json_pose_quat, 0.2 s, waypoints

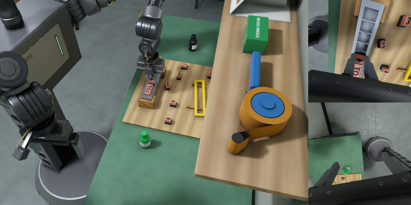R 429 -292 377, 1 0 -100, -94 -34 -1, 110. L 415 272 93, 0 0 -100, 98 19 0, 22. Camera 846 -512 1070, -29 54 -79, 90 45 -3
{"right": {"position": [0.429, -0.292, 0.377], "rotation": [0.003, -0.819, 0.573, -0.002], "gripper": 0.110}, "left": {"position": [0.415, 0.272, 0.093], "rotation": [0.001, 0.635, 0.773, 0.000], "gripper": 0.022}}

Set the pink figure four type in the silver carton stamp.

{"left": {"position": [0.415, 0.272, 0.087], "gripper": 0.000}}
